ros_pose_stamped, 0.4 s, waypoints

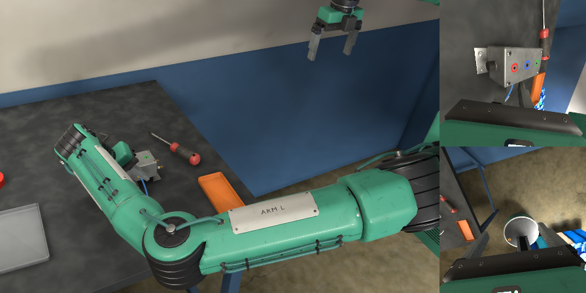R 565 40 1169, 0 0 -100, 0 -100 0, 110. L 544 575 897, 5 -67 -74, -9 -74 66, 24. Camera -231 819 1649, 68 -41 -61, -44 -89 10
right_pose: {position: {x: 0.5646, y: 0.0401, z: 1.1689}, orientation: {x: 1.000, y: 0.000, z: -0.001, w: 0.001}}
right_gripper: {position: 0.1100}
left_pose: {position: {x: 0.5441, y: 0.5746, z: 0.8974}, orientation: {x: 0.933, y: -0.034, z: 0.038, w: 0.357}}
left_gripper: {position: 0.0241}

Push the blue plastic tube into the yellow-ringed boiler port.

right_pose: {position: {x: 0.5648, y: 0.0397, z: 1.1688}, orientation: {x: 1.000, y: 0.000, z: 0.000, w: 0.000}}
left_pose: {position: {x: 0.5296, y: 0.5938, z: 0.9200}, orientation: {x: 0.933, y: -0.034, z: 0.038, w: 0.357}}
